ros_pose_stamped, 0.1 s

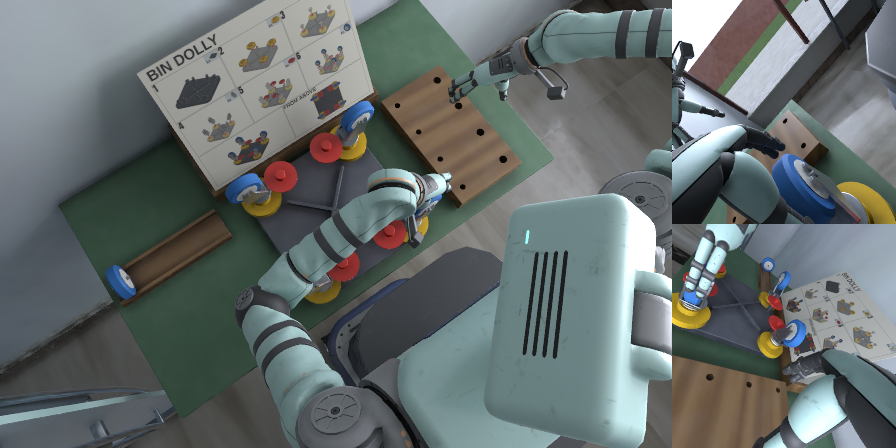R 382 -328 187, 0 0 -100, 58 82 0, 81, tips 13 -11 103, 21 89 104, 6 89 105. L 276 -124 150, 2 -1 -100, -1 100 -1, 81, tips 13 10 103, 20 -89 104, 6 -89 105. Base. Camera 125 196 1089, 22 -15 -96, -57 -82 0
right_pose: {position: {x: 0.3818, y: -0.3281, z: 0.1875}, orientation: {x: -0.303, y: -0.953, z: -0.002, w: 0.000}}
right_gripper: {position: 0.0806}
right_thumb: {thumb_x: 0.0127, thumb_y: -0.0109, thumb_z: 0.1031}
right_index: {index_x: 0.0205, index_y: 0.0888, index_z: 0.1044}
right_middle: {middle_x: 0.0057, middle_y: 0.0891, middle_z: 0.1053}
left_pose: {position: {x: 0.2758, y: -0.1240, z: 0.1498}, orientation: {x: -0.003, y: 1.000, z: -0.006, w: 0.010}}
left_gripper: {position: 0.0806}
left_thumb: {thumb_x: 0.0129, thumb_y: 0.0102, thumb_z: 0.1030}
left_index: {index_x: 0.0198, index_y: -0.0887, index_z: 0.1041}
left_middle: {middle_x: 0.0058, middle_y: -0.0894, middle_z: 0.1053}
base: {forward: 0.0000, left: 0.0000, turn_left: 0.000}

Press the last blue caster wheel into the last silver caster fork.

right_pose: {position: {x: 0.3818, y: -0.3281, z: 0.1875}, orientation: {x: -0.303, y: -0.953, z: -0.001, w: 0.000}}
right_gripper: {position: 0.0803}
right_thumb: {thumb_x: 0.0127, thumb_y: -0.0109, thumb_z: 0.1027}
right_index: {index_x: 0.0204, index_y: 0.0884, index_z: 0.1045}
right_middle: {middle_x: 0.0056, middle_y: 0.0893, middle_z: 0.1053}
left_pose: {position: {x: 0.2801, y: -0.1152, z: 0.1844}, orientation: {x: -0.016, y: 1.000, z: -0.006, w: 0.009}}
left_thumb: {thumb_x: 0.0130, thumb_y: 0.0107, thumb_z: 0.1036}
left_index: {index_x: 0.0198, index_y: -0.0891, index_z: 0.1040}
left_middle: {middle_x: 0.0058, middle_y: -0.0897, middle_z: 0.1052}
